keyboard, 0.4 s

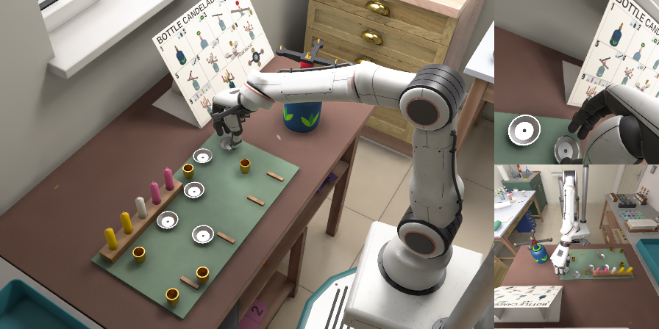R -42 1107 1087, -1 100 -3, -46 2 89, 43, tips 21 34 177, 33 99 178, 9 98 178, -14 57 94, -30 55 85. Camera 1934, 1 75 66, 100 -1 0

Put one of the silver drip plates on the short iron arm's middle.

> f9 s1 x1
